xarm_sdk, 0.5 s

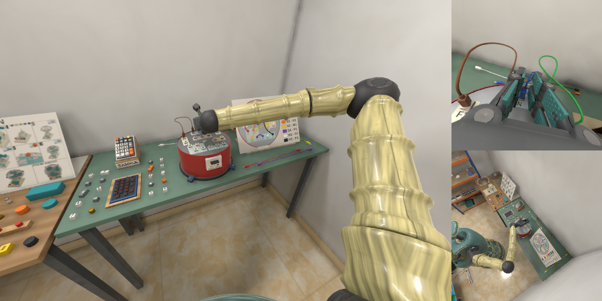R 855 -116 181, 91 8 -40, 9 -100 0, 17. Base. Head -18 34. Camera 135 -28 496, 79 -26 -56, -31 -95 0
arm.set_servo_cartesian([855.3, -115.8, 180.7, -179.5, -66.3, 4.7])
arm.set_gripper_position(128)
base.move(0.0, 0.0, 0.0)
head.move(-18.0, 34.0)

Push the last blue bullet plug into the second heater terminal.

arm.set_servo_cartesian([826.6, -117.4, 215.1, -180.6, -62.2, 1.0])
arm.set_gripper_position(129)
